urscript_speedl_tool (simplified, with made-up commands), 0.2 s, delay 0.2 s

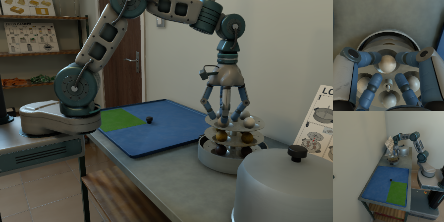R 179 256 803, 0 100 -1, 13 1 99, 43, tips 0 -31 157, 31 0 157, 0 31 158, -31 0 157. Base. Camera 1243, 0 29 96, 100 -1 0

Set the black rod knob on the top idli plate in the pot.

speedl(in_tool([0.153, 0.173, 0.009, -0.01, -0.01, 0.00]), a=5)
rq_move(186)
set_thumb([0.000, 0.000, 0.000])
set_index([0.000, 0.000, 0.000])
set_middle([0.000, 0.000, 0.000])
set_ring([0.000, 0.000, 0.000])
set_base([0.000, 0.000, 0.00])
